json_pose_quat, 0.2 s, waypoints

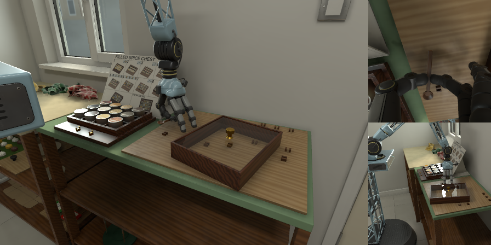R 667 111 46, -1 -2 -100, -4 -100 2, 2, tips 0 -15 157, 30 100 174, 0 10 160, -30 99 174. Base. Camera 94 -457 381, 69 60 -40, 65 -76 0
{"arm": {"position": [0.667, 0.111, 0.046], "rotation": [0.011, 1.000, -0.022, -0.003], "gripper": 0.002, "thumb": [0.000, -0.015, 0.157], "index": [0.030, 0.100, 0.174], "middle": [0.000, 0.010, 0.160], "ring": [-0.030, 0.099, 0.174]}, "base": [0.000, 0.000, 0.000]}

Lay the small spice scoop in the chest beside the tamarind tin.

{"arm": {"position": [0.654, 0.121, 0.088], "rotation": [0.001, 0.996, 0.092, -0.004], "gripper": 0.000, "thumb": [0.000, 0.002, 0.146], "index": [0.030, 0.095, 0.176], "middle": [0.000, -0.018, 0.139], "ring": [-0.030, 0.095, 0.176]}}
